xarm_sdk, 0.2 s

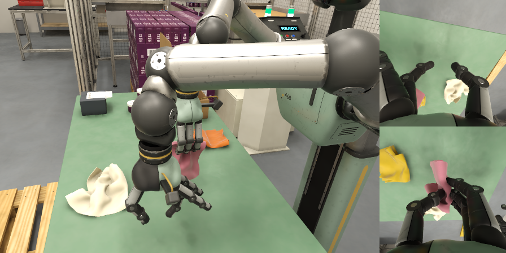R 532 76 180, 0 1 -100, -5 100 1, 0, tips 0 -4 141, 23 12 146, 0 11 150, -23 13 147. L 642 274 149, -1 0 -100, 100 8 -1, 34, tips 0 27 145, 23 -103 129, 0 -25 146, -23 -103 129. Base. Camera 708 689 587, -26 -84 -48, -96 27 4
right.set_servo_cartesian([531.5, 76.5, 180.2, 179.4, 0.0, -177.0])
right.set_gripper_position(0)
right.move_thumb(0.0, -3.6, 140.8)
right.move_index(23.0, 12.5, 146.4)
right.move_middle(0.0, 10.5, 150.0)
right.move_ring(-23.0, 12.8, 146.9)
left.set_servo_cartesian([641.7, 274.0, 149.4, -179.6, -0.1, 94.3])
left.set_gripper_position(231)
left.move_thumb(0.0, 26.7, 144.8)
left.move_index(23.0, -102.8, 129.1)
left.move_middle(0.0, -25.3, 146.4)
left.move_ring(-23.0, -102.7, 129.1)
base.move(0.0, 0.0, 0.0)

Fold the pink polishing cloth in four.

right.set_servo_cartesian([531.6, 76.4, 180.2, 179.4, 0.0, -177.0])
right.set_gripper_position(2)
right.move_thumb(0.0, 13.0, 130.2)
right.move_index(23.0, 13.1, 146.4)
right.move_middle(0.0, -14.8, 138.3)
right.move_ring(-23.0, 12.5, 146.5)
left.set_gripper_position(232)
left.move_thumb(0.0, 26.6, 144.9)
left.move_index(23.0, -102.7, 129.1)
left.move_middle(0.0, -25.7, 146.5)
left.move_ring(-23.0, -102.2, 129.2)
base.move(0.1, 0.0, 0.0)
